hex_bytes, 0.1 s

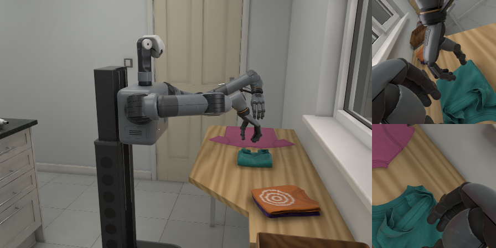R 326 496 1570, -16 99 -2, 98 16 11, 34, tips 17 21 124, 26 72 125, 6 71 125, -15 72 121. L 389 417 1721, -1 98 -18, 5 18 98, 36, tips 16 -21 123, 26 -73 125, 6 -73 124, -15 -73 121. Base. Camera 614, 0 26 97, 100 0 0

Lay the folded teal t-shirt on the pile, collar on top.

7B78037F98278308C3A9D8008008007FF7F48008008008007FF7F2802800800800800800800A11800800800800800800800800800800800800800800800
